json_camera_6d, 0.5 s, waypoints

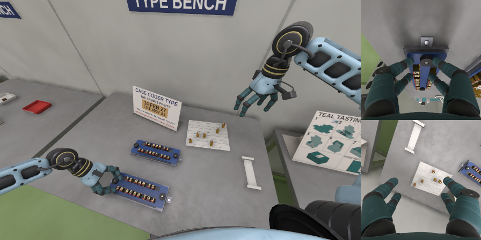R 270 -46 455, 0 67 74, -97 19 -18, 87, tips 19 -52 131, 19 51 131, -19 52 131, -19 -52 131. L -289 274 523, 43 68 59, 26 -72 64, 34, tips 19 29 132, 19 -21 130, -19 -24 131, -19 24 131. Base. Camera 620, 0 -67 -74
{"right": {"position": [0.270, -0.046, 0.455], "rotation": [0.261, 0.716, -0.647, -0.965, 0.194, -0.175], "gripper": 0.087, "thumb": [0.019, -0.052, 0.131], "index": [0.019, 0.051, 0.131], "middle": [-0.019, 0.052, 0.131], "ring": [-0.019, -0.052, 0.131]}, "left": {"position": [-0.289, 0.274, 0.523], "rotation": [-0.865, 0.123, 0.487, 0.257, -0.724, 0.641], "gripper": 0.034, "thumb": [0.019, 0.029, 0.132], "index": [0.019, -0.021, 0.130], "middle": [-0.019, -0.024, 0.131], "ring": [-0.019, 0.024, 0.131]}, "base": [0.000, 0.000, 0.000]}

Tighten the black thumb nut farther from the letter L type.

{"right": {"position": [0.272, -0.045, 0.454], "rotation": [0.261, 0.717, -0.646, -0.965, 0.193, -0.177], "gripper": 0.087, "thumb": [0.019, -0.052, 0.131], "index": [0.019, 0.052, 0.131], "middle": [-0.019, 0.052, 0.131], "ring": [-0.019, -0.052, 0.131]}, "left": {"position": [-0.277, 0.268, 0.529], "rotation": [-0.860, 0.128, 0.493, 0.264, -0.715, 0.647], "gripper": 0.028, "thumb": [0.019, 0.021, 0.131], "index": [0.019, -0.023, 0.131], "middle": [-0.019, -0.024, 0.131], "ring": [-0.019, 0.024, 0.131]}, "base": [0.000, 0.000, 0.000]}
